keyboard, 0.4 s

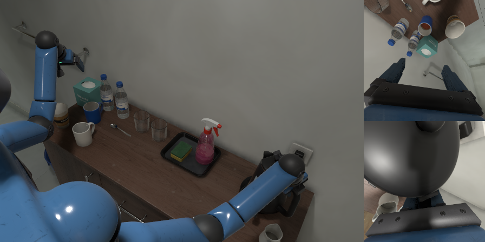R 425 866 619, 34 90 28, 81 -43 41, 28. L -460 695 1104, 4 84 54, -100 6 -2, 94. Camera 1059, 2 67 75, 100 -4 0

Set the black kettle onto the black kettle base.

R> d4 f9 s3 e3 x28
